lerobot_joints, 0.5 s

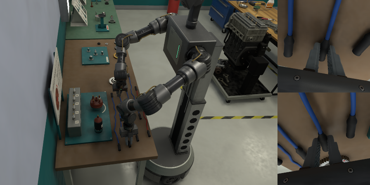R joints 74 -4 -128 75 -75 -9 -93, 451 -144 30, -1 -41 -91, 100 -2 0, 16. L joints 75 30 -125 88 -59 -17 -114, 459 334 17, -2 22 -98, -100 -9 0, 16. Torso joints 893. Base. Camera 693 1225 1251, -21 -72 -66, -97 21 8
{"right_j1.pos": 74.2, "right_j2.pos": -4.3, "right_j3.pos": -127.5, "right_j4.pos": 75.1, "right_j5.pos": -75.4, "right_j6.pos": -8.8, "right_j7.pos": -93.1, "right_grip.pos": 15, "left_j1.pos": 75.4, "left_j2.pos": 29.9, "left_j3.pos": -125.0, "left_j4.pos": 88.2, "left_j5.pos": -59.3, "left_j6.pos": -16.8, "left_j7.pos": -113.9, "left_grip.pos": 15, "t1.pos": 893.3, "forward.pos": 0.0, "left.pos": 0.0, "turn_left.pos": 0.0}

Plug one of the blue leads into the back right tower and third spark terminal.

{"right_j1.pos": 81.9, "right_j2.pos": 4.3, "right_j3.pos": -120.5, "right_j4.pos": 88.5, "right_j5.pos": -73.2, "right_j6.pos": -9.3, "right_j7.pos": -90.9, "right_grip.pos": 0, "left_j1.pos": 85.3, "left_j2.pos": 35.8, "left_j3.pos": -120.2, "left_j4.pos": 101.0, "left_j5.pos": -62.7, "left_j6.pos": -14.6, "left_j7.pos": -104.5, "left_grip.pos": 0, "t1.pos": 893.2, "forward.pos": 0.0, "left.pos": 0.0, "turn_left.pos": 0.0}
